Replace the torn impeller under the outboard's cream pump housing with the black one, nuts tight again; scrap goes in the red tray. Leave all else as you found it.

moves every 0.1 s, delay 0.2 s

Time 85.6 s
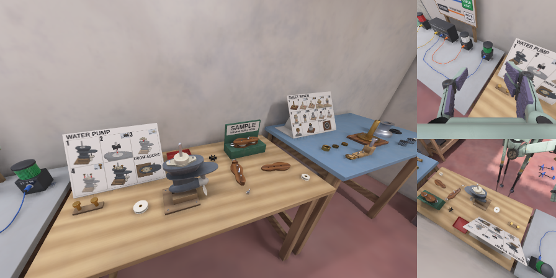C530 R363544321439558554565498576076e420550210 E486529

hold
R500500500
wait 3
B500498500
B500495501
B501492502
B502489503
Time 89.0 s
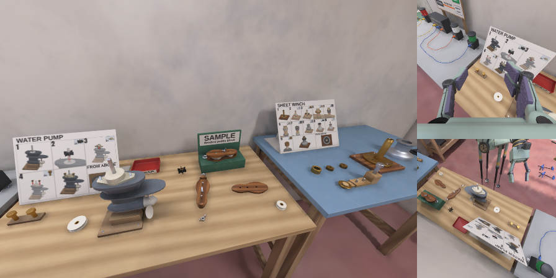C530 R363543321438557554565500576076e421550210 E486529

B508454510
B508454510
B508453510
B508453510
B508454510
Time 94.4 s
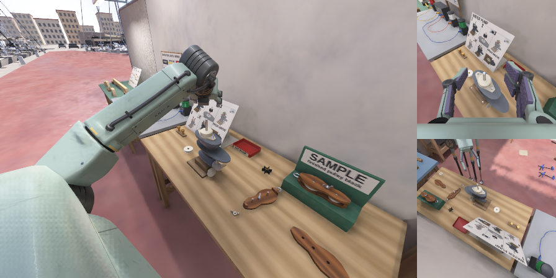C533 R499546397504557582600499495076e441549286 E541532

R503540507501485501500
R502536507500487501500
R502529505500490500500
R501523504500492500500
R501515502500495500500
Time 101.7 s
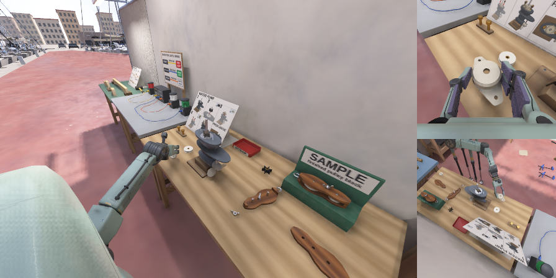C533 R448625424502556583600500497059e434598283 E541532

R500514500
R501509500
R500506500
R500503500
hold
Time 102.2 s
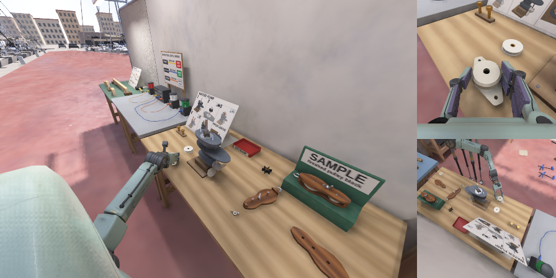C533 R448636424503556583600500496059e436604283 E541532

hold
R500501500500500500517
hold
hold
hold
hold
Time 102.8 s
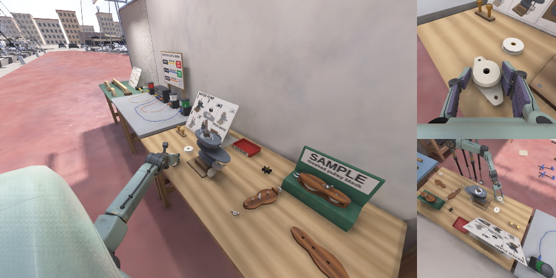C533 R448637424503556583600500496064e436605283 E541532

hold
R500497499
R500491497
R500481494
R500469490500499500500
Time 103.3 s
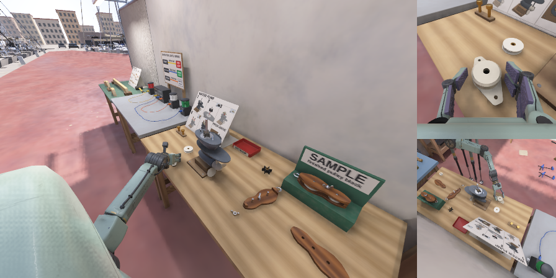C533 R448636423503556583600500496076e436604283 E541532

R501458491500497500500
R504451494500494500500
R506446498500491500500e497469505
R507444499500490500500
R508445499500489500500
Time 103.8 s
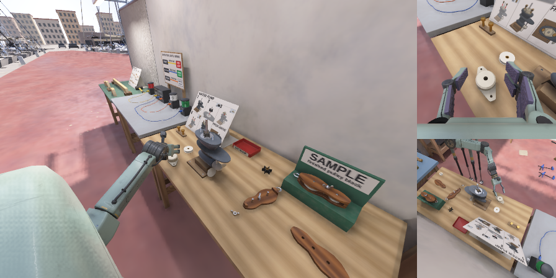C533 R448620420499556583600500501076e433597280 E541532

R510447498500489500500
R512446498501488500500
R515447497500488500500
R518448497500487501500
R522450496500486501500e517461519
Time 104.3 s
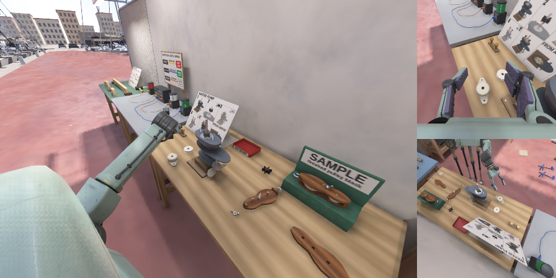C533 R453591419483555582598500520076e434580286 E541532

R527453495501484500500e522460522
R531455494501483500500
R537461493500481501500
R541469492500480501500
R545479491500479500500
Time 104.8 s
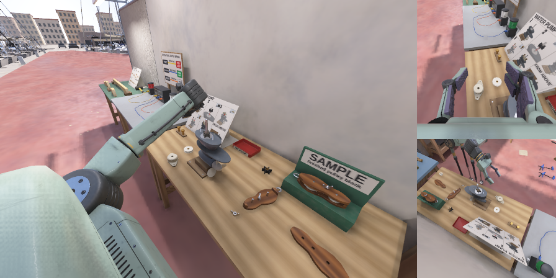C533 R467563416460554574588500548076e444561297 E541532

R546491490500478500500
R544505490500478501500
R541517491500480501500
R537525492500482501500e543504524
R533531493500483501500e541507521
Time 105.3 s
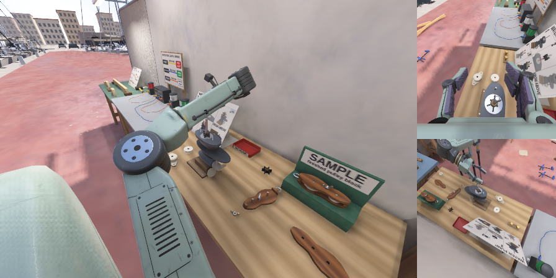C533 R490558411435554553563500578076e468550314 E541532

R528531494500485501500e537501515
R521528496500489500500e528495508
R514519497500492500500e520493503
R509513498500495499500e513496502
R505507499e506498501
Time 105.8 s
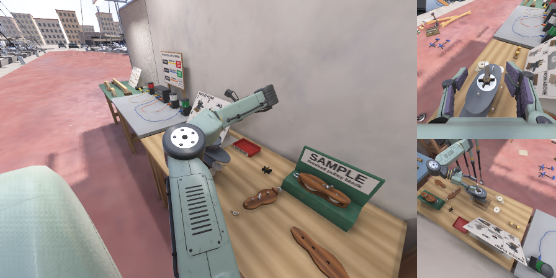C533 R505572408422553535541500591076e487550323 E541532

R502503499
R501501499500500500500
hold
hold
hold
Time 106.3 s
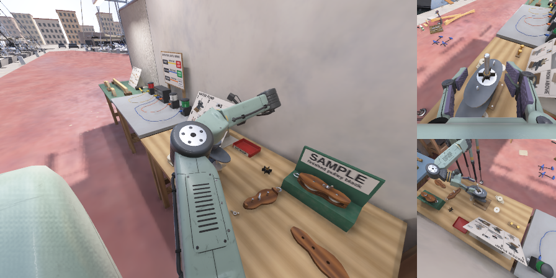C533 R507575407421553532538500593076e491549324 E541532

R497505502499500500482
R494510503
R489518505500499499500
R487521505
R488519505500500500500
R492513504
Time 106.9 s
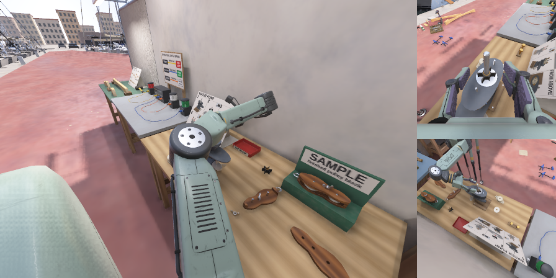C533 R505579408422553531537500593064e490552325 E541532

R495510502
R496507501
hold
hold
R500500500
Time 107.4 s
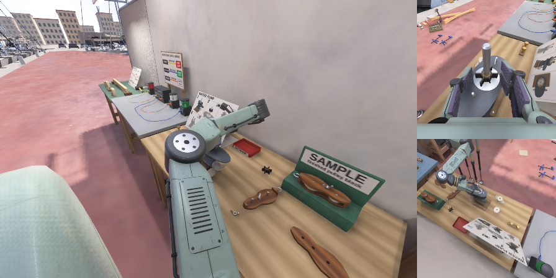C533 R500586410421553531537500593058e486555325 E541532

hold
hold
hold
R500500500500500500483
hold
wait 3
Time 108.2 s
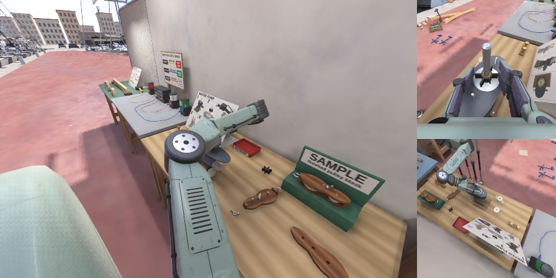C533 R500586410422553531537500593051e486555325 E541532

hold
R500498500
R500495500
R500489500
R500484500
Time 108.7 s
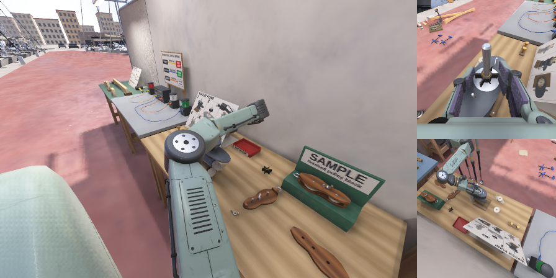C533 R500586410421553531537500593049e486555325 E541532

R500478500e504487497
R500472500e506484496
R500468500e507484496
R500466500e507485496
R500470500e507486497
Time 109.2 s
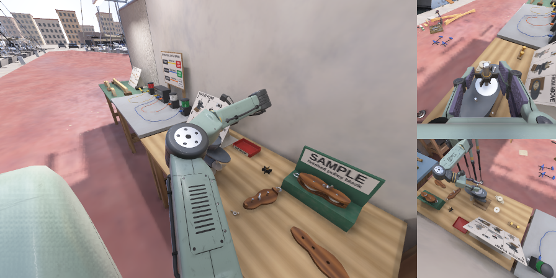C533 R500577410421553531537500593049e488550324 E541532

R500474500
R500481500
R500488500
R500493500
hold
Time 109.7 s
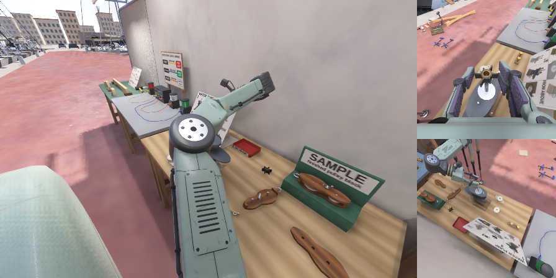C533 R500562410422554531537500593049e491544322 E541532

hold
hold
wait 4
R505499504500501500500
R511498508500504500500
R521497514500508500500
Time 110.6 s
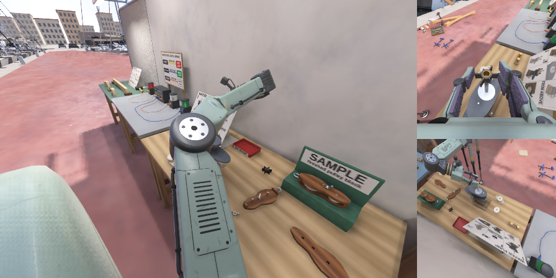C533 R500560410422553532537500593049e492543322 E541532

R529498520500512500500
R537502525500515500500
R539509527501516500500
R540518528501516500500e517510506
R539526527501516500500e515512507
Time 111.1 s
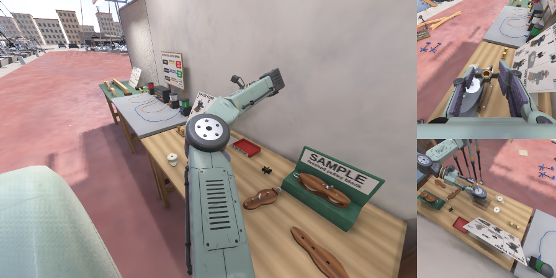C533 R514560420429554545553501584049e499545324 E541532

R538531526500515500500
R535535525500514500500
R533538523501513500500
R531540521501513500500
R530542520500513499500
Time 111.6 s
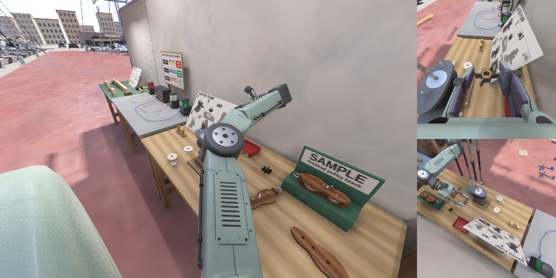C533 R533575434442554561573501568049e509552328 E541532

R528543520500512499500
R528545519500511500500e513522504
R526544518501510500500
R525545517501511500500
R524547516500511500500
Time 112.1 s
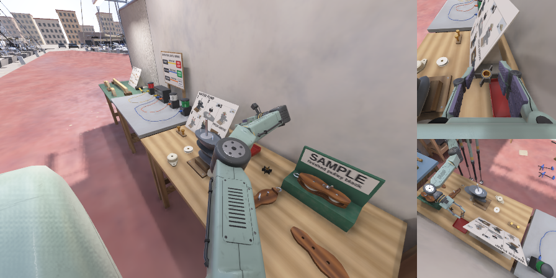C533 R548597444456554572585501552049e515565331 E541532

R523545515500510500500
R520538513500508499500
R516532510500507499500
R512525508500506500500
R507516505
